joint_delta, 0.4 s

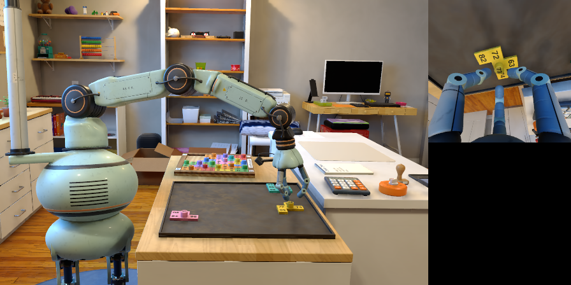R joints 124 76 42 10 58 -65, -457 -611 780, -9 -14 -99, 46 -89 8, 34, tips 0 -25 147, 22 12 146, -22 12 147. Torso joints 191. Base. Camera -1521 -6 1197, 93 -30 -21, -30 -95 2

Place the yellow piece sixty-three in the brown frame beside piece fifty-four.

R498507501501490501493t500504498i495498498m505497498
